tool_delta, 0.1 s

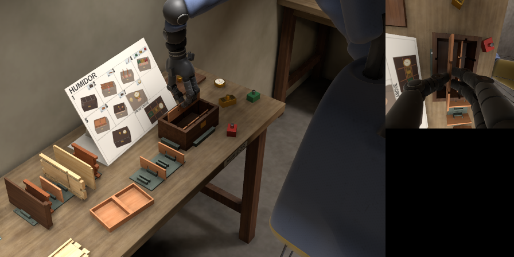R -33 1045 1496, 11 99 -7, 79 -13 -61, 0, tips 0 -11 176, 15 10 177, -15 10 177. Base. Camera 1175, 0 62 79, 100 0 0

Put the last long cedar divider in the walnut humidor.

R500500504t500534479i500472485m500474486 B500500500
